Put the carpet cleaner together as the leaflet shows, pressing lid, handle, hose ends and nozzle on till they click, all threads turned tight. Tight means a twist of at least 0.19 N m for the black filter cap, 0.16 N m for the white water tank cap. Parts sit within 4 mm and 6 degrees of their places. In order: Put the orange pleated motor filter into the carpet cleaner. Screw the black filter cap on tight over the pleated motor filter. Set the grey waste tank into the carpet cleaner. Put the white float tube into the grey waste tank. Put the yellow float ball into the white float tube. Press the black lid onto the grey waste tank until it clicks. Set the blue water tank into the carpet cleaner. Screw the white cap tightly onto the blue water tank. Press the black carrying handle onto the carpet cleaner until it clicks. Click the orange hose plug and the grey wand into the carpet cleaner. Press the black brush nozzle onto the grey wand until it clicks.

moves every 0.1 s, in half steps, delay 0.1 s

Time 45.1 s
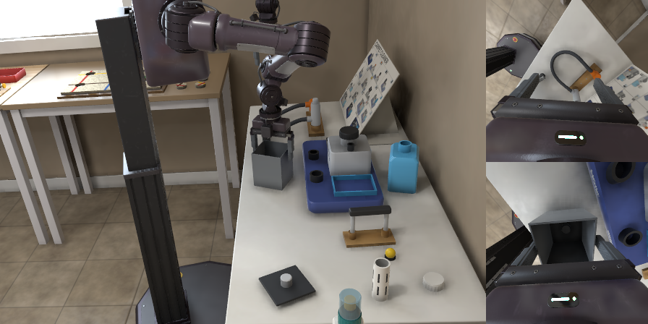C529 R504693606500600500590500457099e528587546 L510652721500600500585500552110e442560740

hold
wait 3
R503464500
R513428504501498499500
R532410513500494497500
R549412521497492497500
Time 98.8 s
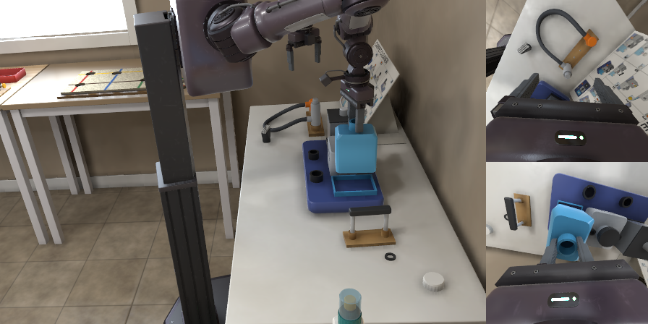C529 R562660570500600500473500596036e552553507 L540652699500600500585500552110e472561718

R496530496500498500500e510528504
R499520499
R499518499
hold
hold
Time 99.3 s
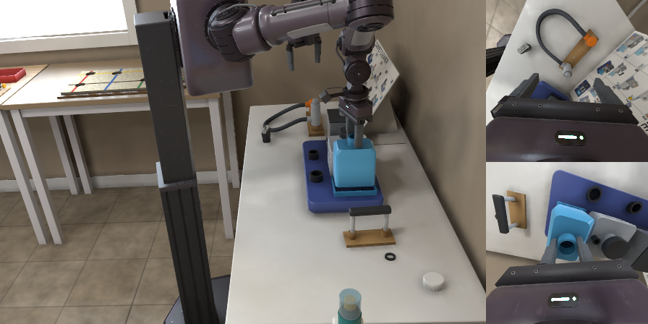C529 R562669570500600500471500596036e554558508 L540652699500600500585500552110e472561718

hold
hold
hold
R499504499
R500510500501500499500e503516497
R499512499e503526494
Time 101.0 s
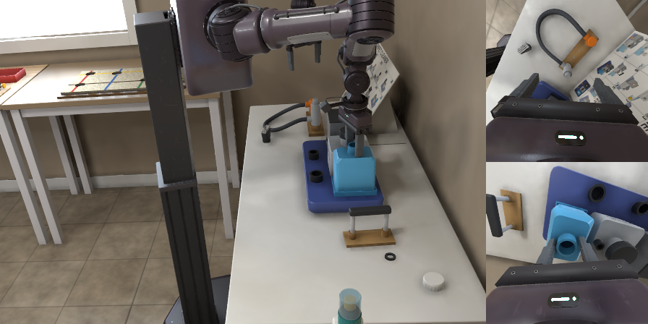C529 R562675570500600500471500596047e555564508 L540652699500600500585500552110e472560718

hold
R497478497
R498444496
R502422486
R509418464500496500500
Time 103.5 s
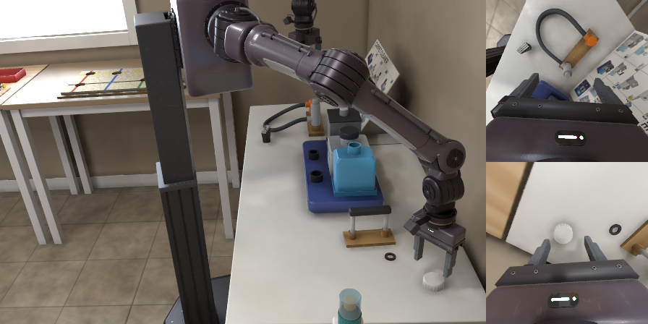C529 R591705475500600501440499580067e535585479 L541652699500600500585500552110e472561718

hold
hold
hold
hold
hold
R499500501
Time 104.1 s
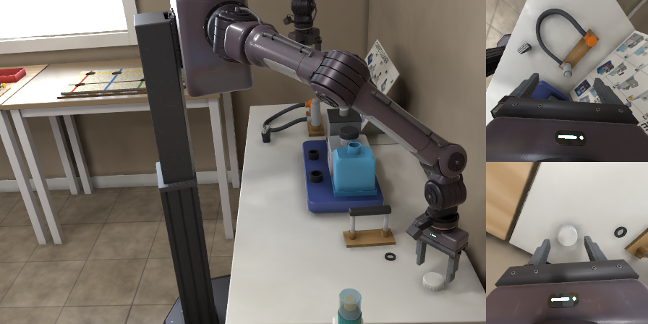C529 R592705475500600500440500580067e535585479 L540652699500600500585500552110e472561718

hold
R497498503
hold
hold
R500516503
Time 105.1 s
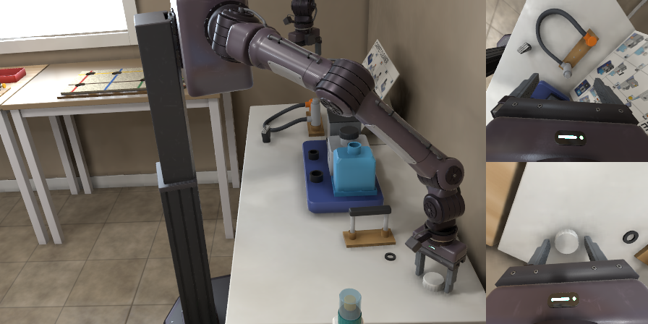C529 R592716476500600500440500580067e538592484 L541652699500600500585500552110e472561718

hold
R497496500500500500474
hold
hold
hold
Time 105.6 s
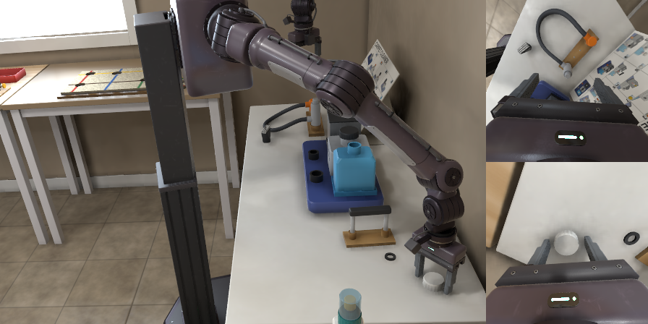C529 R592716476500600501440500580060e538592484 L540652699500600500585500552110e472561718

hold
hold
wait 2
R495466509500496500500
R491436522500488500500e479462470
R483428547500474500500e472462466
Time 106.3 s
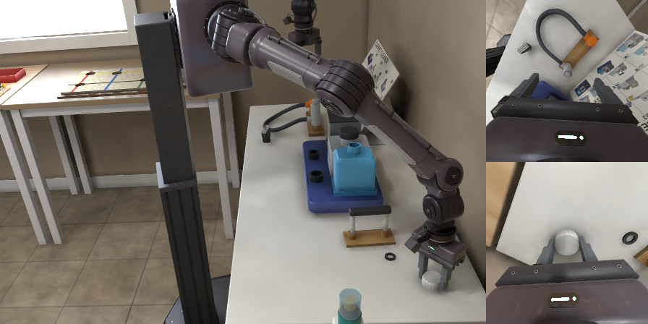C529 R592711477500600500438500578045e536587480 L541652699500600500585500552110e472561718

R475434570500460500500
R472440583500452500500
R470444587500450500500
R472448589500448503500
R472450589500448503500
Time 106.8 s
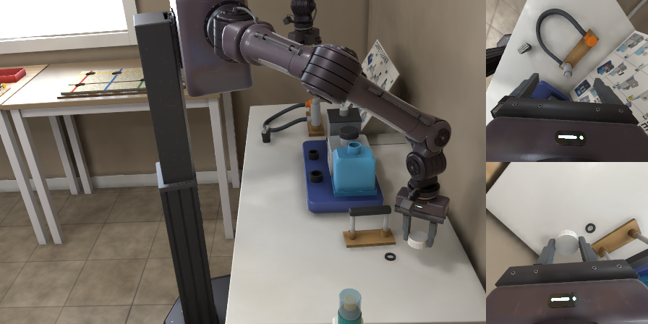C529 R585694497501600500412501547045e530579474 L540652699500600500585500552110e472561718

R470450587500450500500
R469450586500450500500
R469452589501448501500
R470452590501448501500e529482522
R470454590500448500500e532480527
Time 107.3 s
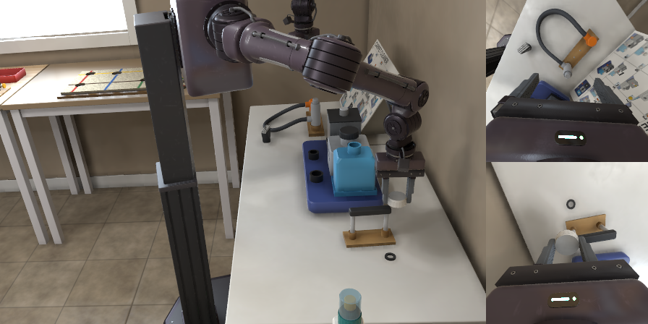C529 R577681522500600500400500499045e532574476 L540652699500600500585500552110e472560718

R470454590500448500500e536478531
R469456589501448501500e538478536
R469454589501448501500
R469454589500448500500e544474552
R470454590500448500500e546468559
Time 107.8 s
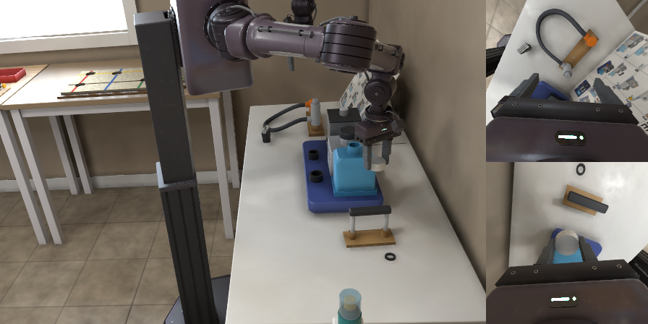C529 R570668546500600501413500451045e543568486 L540652699500600500585500552110e472560718

R470456590500448500500e545470566
R472462586500450500500e540474568
R474484569501460501500
R482506549501472501500
R491520522501486501500
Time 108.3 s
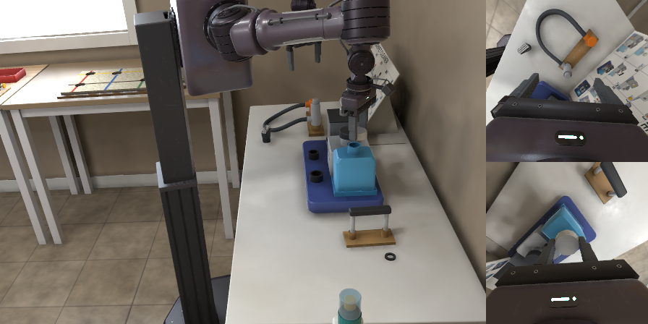C529 R562660569499600500442500419045e552563502 L540652699500600500585500552110e472560718

R497522503
R498522496501500499500
R500518497
R499510499
R499504499
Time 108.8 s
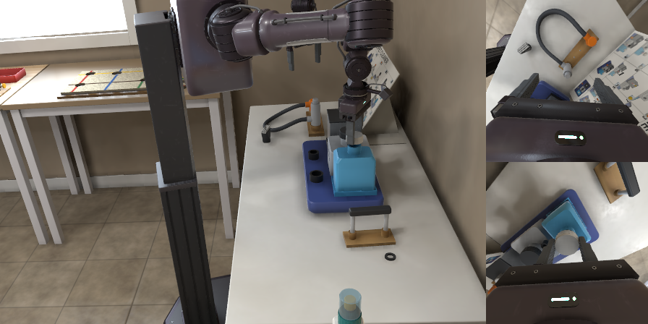C529 R562666571499600501445500417045e553566504 L540652699500600500585500552110e472560718

hold
hold
R497498497
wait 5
R498500496
hold
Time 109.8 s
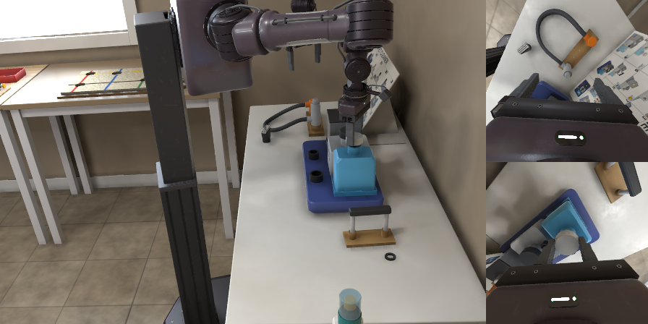C529 R562666571500600501445500417045e553566504 L540652699500600500585500552110e472560718

R498498496
hold
hold
R499504499
R498510496
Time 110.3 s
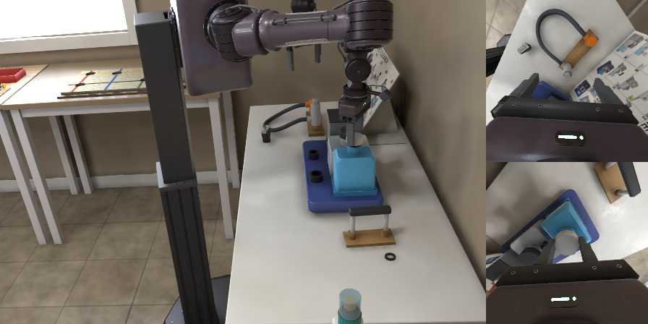C529 R562667570500600501445500417045e553566504 L540652699500600500585500552110e472560718

R498512496
R497514497
R497516497
R497520497
R496516499
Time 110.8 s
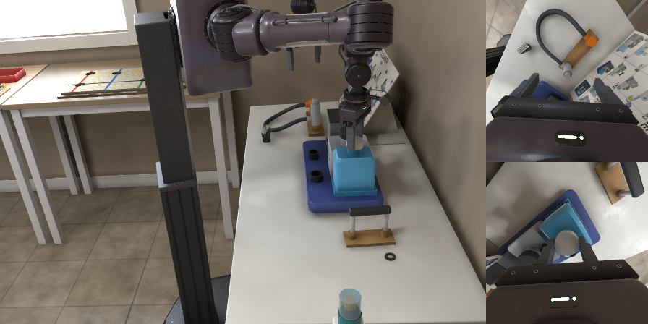C529 R562670570500600501445500416046e554568504 L540652699500600500585500552110e472560718

R496510499500500500500
hold
hold
hold
R498504496500506500500
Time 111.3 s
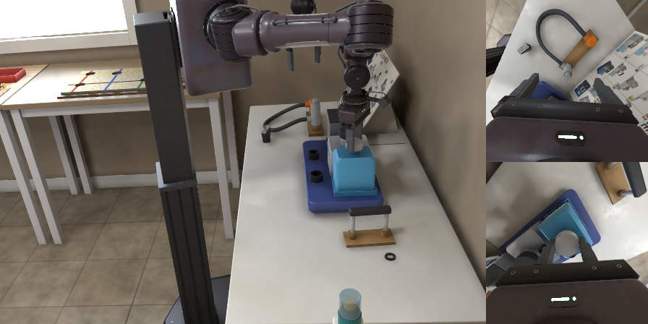C529 R562671570500600500445500416045e554568504 L540652699500600500585500552110e472560718

R498504496500544500500
R498504496499584501500
R498504496500602500500
R498506496500606500500e500514497
R498506496501606501500
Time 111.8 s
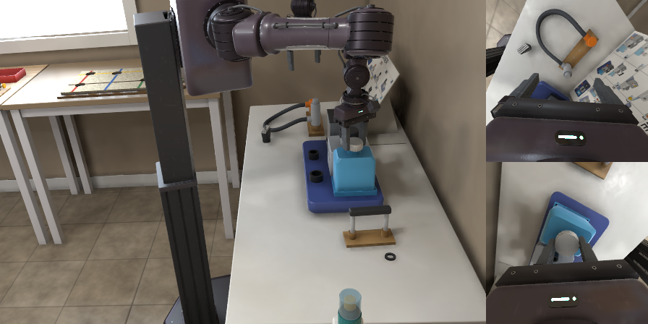C529 R562671570500600500404500473045e554571504 L540652699500600500585500552110e472560718

R498506496501606501500
R498506496500606500500
R498506496500606500500
R498506496501606499500
R498506496501606499500e497518494
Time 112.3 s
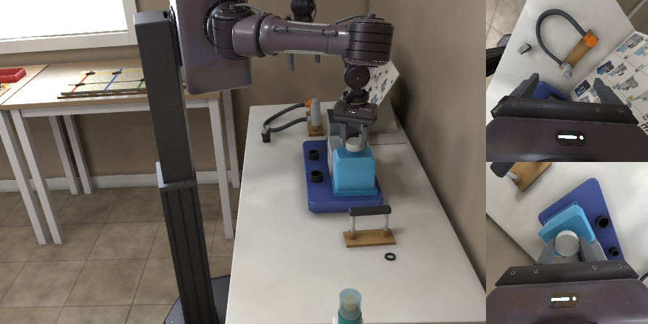C529 R562671570500600500424500565045e553576502 L540652699500600500585500552110e473560718

R498506496501606499500e501496501
R498506496500606500500
R498506496500606500500e500508500
R498506496501608499500e500506503
R498506496500608497500e503494506
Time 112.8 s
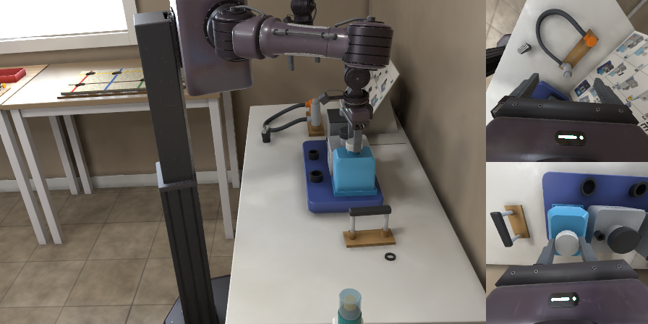C529 R562671570500600500513500599045e553576502 L540652699500600500585500552110e472560718

R498506496499606499500
R498506496500606500500
R498508496500606500500e501500501
R498508496499606499500e504492507
R497506497499606499500e503504506
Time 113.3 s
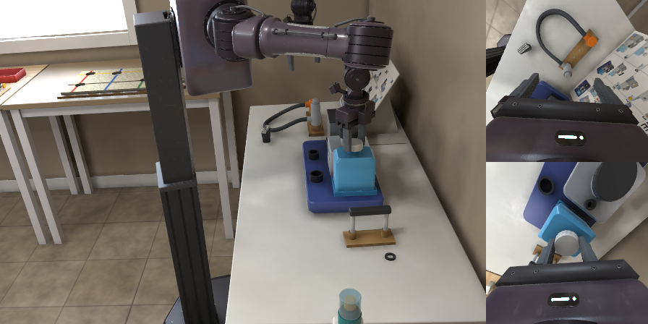C529 R562671570500600500590500544045e553576502 L540652699500600500585500552110e472560718

R499506499500606500500
R499506499500606500500e503500506
R499506499500606500500
R499506499500606500500e502506504
R499506499500606500500e503496506
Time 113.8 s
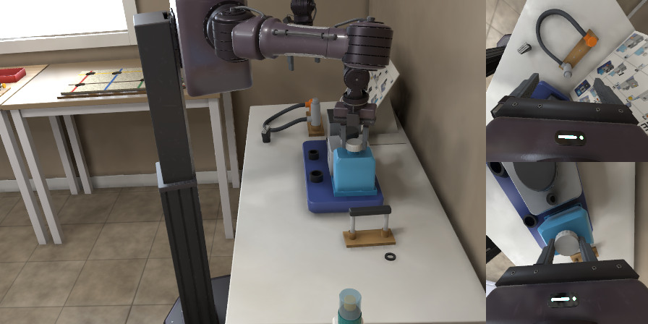C529 R562672570500600500586500449045e553577502 L540652699500600500585500552110e472561718

R499506499500606500500
R500506497500606500500e500510500
R500506497500598500510
R500506497500562500500
R500506497500524500500
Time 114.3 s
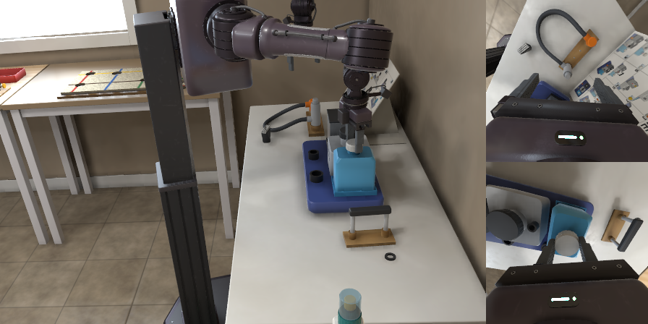C529 R562672570500600500518500402045e553578501 L540652699500600500585500552110e472560718

hold
hold
hold
R497498497500492500500
R496496499500454500500
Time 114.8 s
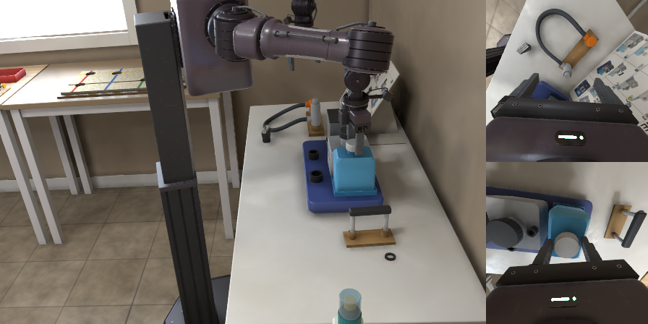C529 R562673570500600500518500402055e553579502 L541652699500600500585500552110e472561718

R497498497500412500500e504482507
R499500499500394500500
R499498499500392500500
R499498499500390500500e505482510
R498500496500390500500
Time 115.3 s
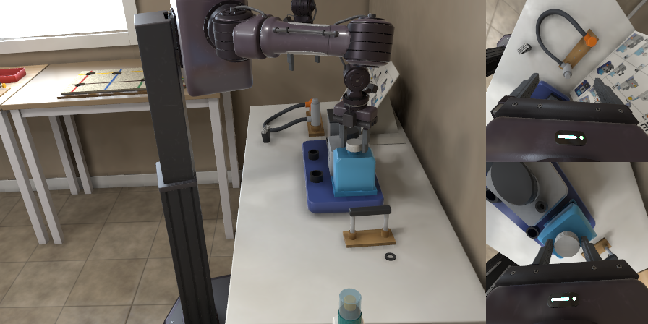C529 R562672570500600500590500457055e554574503 L540652699500600500585500552110e472561718

R497500497500390500500
R497498497500390500500e503482508
R497498497500390500500
R499498499500390500500
R500500497500390500500e503480508
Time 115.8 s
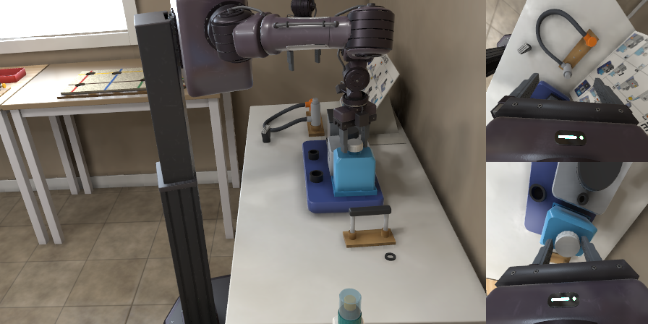C529 R562672570500600500583500556055e554570505 L540652699500600500585500552110e472561718

R500500497501392501500
R499500499500390500500e503478511
R499500499500390500500
R499498499500390500500
R497498497500390500500e502494507
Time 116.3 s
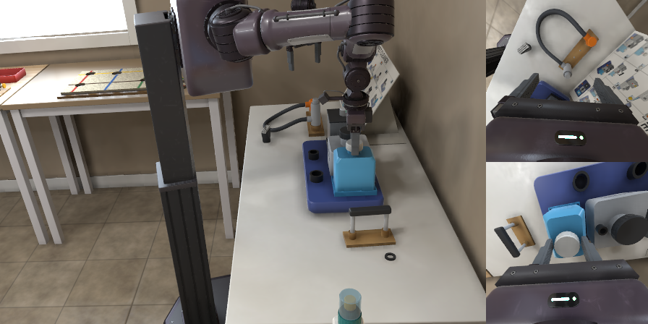C529 R562673570500600500493500600055e555564507 L540652699500600500585500552110e472561718

R497498497500390500500
R497500497501392501500e500502497
R499500499501390501500
R500500497500390500500e502496504
R500498497501390499500e500506500
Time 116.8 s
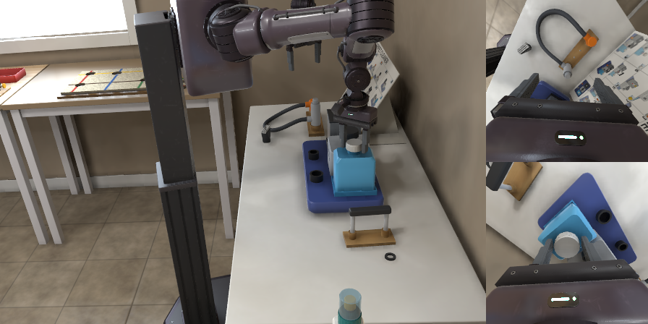C529 R562673570500600500411500545055e555563508 L540652699500600500585500552110e472561718

R497498497500398500500
R497500497500436500500
hold
hold
R499498499500500500486
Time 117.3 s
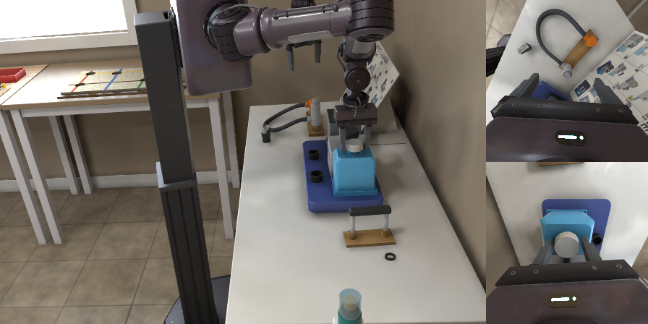C529 R562672570500600500400500497055e555563508 L540652699500600500585500552110e472561718

hold
hold
hold
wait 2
R498500496500508500500
R498500496500544500500
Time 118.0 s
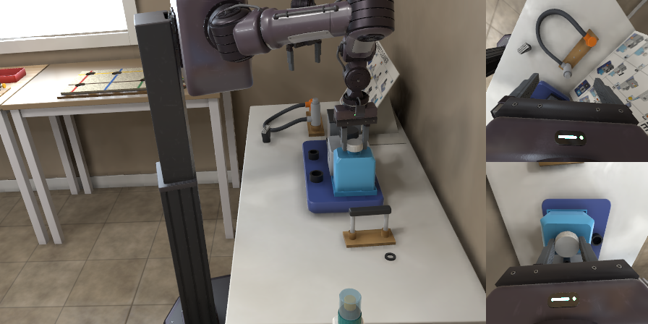C529 R562672570500600500400500498046e555563508 L540652699500600500585500552110e472561718

R497500497500582500500
R497500497500600500500
R497500497500602500500
R497500497500602500500
R497500497500602500500
